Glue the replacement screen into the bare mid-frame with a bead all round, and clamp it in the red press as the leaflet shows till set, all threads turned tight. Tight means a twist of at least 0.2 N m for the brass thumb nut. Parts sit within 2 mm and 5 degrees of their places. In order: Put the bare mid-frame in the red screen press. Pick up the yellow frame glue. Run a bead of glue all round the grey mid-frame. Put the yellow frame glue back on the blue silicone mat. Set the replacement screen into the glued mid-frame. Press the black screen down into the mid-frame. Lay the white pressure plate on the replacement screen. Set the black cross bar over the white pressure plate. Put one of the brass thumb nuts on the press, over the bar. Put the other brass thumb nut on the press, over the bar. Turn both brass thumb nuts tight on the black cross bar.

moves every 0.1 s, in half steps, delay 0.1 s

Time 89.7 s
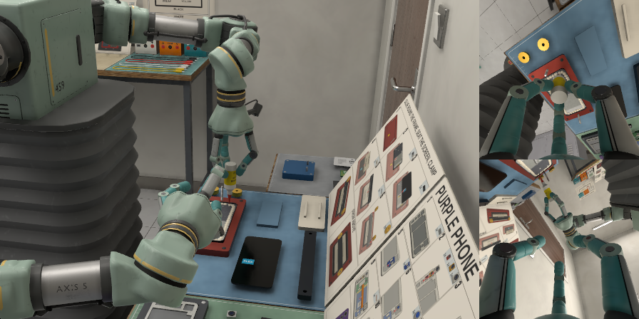C523 R487601448519500598451414509052t500466647i529517647m470517647e406596382 L497621514500600500598500481022t500519646i517491647m483491646e500562584

L450488512
L467480507
L484480504
hold
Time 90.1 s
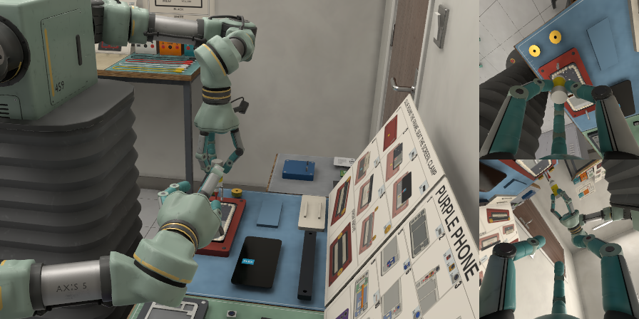C523 R487600448519500598450414509052t500466647i529517647m470517647e406596382 L490620515500600500598500481022t500519646i517491647m484491646e500563585

L497492502
hold
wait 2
L498482501
L498466501498500501500
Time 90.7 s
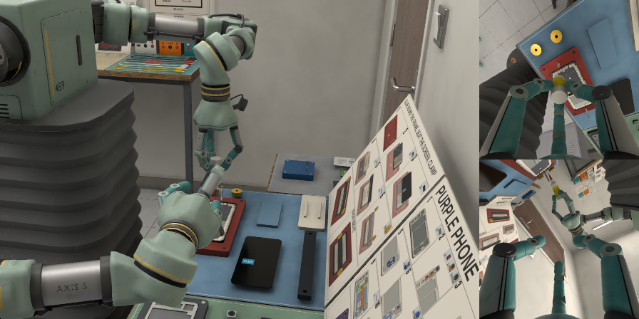C523 R487600448519500598450414509052t500466647i529517647m470517647e406596382 L490619515500600500598500481022t500519646i517491647m484491646e500562585

L502444499488500502500
R498496504 L502432496473500506500
R498496505 L507438489450500510500e474538579
R500496512 L510454485427500514500
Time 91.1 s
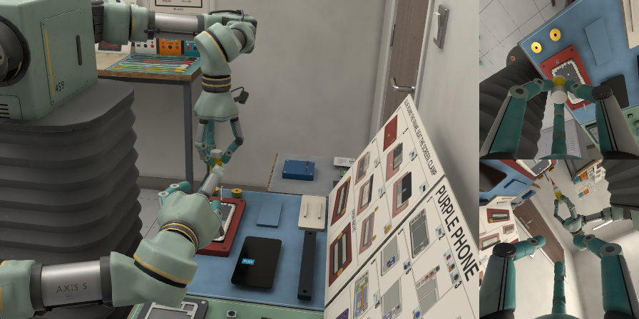C523 R487601448519500598450414509052t500466647i529517647m470517647e406596382 L490613515499600496598500482022t500519646i517491647m484491646e500560587

R502498524 L514470480410500516500
R505498541 L518478479400500518500
R507498558 L518482476395500518500t500495498i494502498m504504498
R509496569 L518484476395498518500
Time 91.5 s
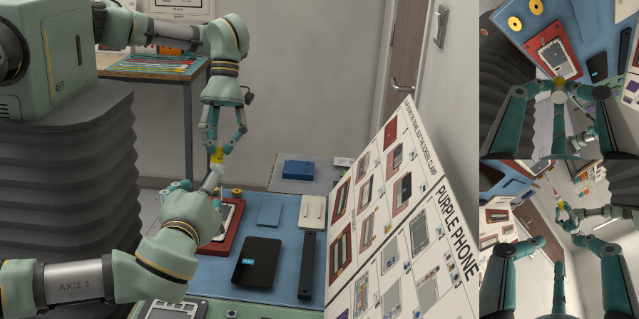C523 R488601450519500598451414509052t500466647i529517647m470517647e406597382 L492607510491590458598501481022t500519646i517491647m484490646e492573603

R512496574 L517484474393498519500
R512496574 L519486473393498519500
R510498563 L520488470393498519500
R507496549 L520490470398496519500
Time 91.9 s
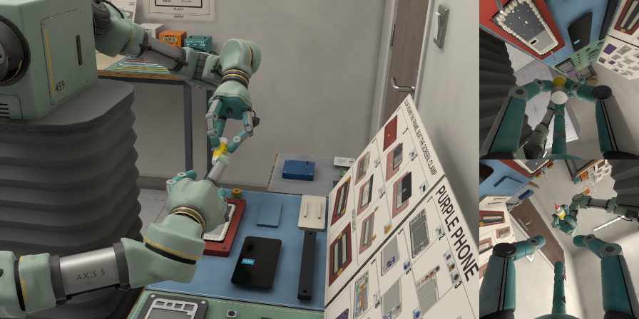C523 R489601460519500598451414509052t500466647i529517647m470517647e410600385 L494603505483555418598501480022t500519646i516490647m483491647e476594614

R504498532 L517492474413496517500
L514494480432496513500
L507496489457496508500
Li496504498m506503498
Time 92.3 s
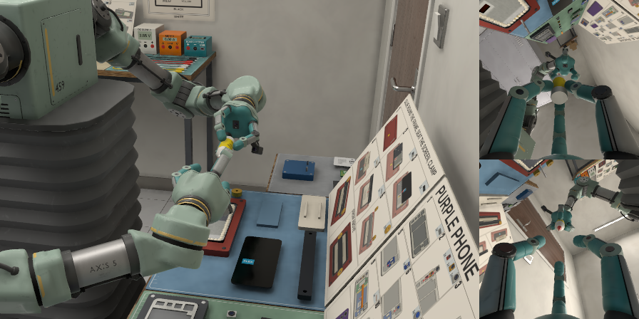C523 R491600466519500598451414509052t500466647i529517647m470517647e412602387 L497601501480511402598500480022t500519646i516490647m483491647e463612609

L499496498489498501500
L497498499
hold
hold
